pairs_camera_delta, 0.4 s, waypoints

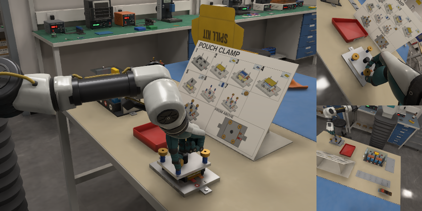R 53 136 787, 0 92 39, 52 -34 78, 10, tips 9 28 125, 21 61 126, 7 45 69, -10 41 62, -21 40 56. Base. Camera 514, -1 -92 -40

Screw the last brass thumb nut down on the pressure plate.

position x=+0 y=+0 z=+0 rotation rx=+0.0 ry=+0.1 rz=+0.0 grip=+1 thumb thumb_x=+8 thumb_y=-3 thumb_z=+0 index index_x=-6 index_y=+3 index_z=+0 middle middle_x=+0 middle_y=+0 middle_z=-1 ring ring_x=+0 ring_y=+0 ring_z=+0 little little_x=+0 little_y=+0 little_z=+0
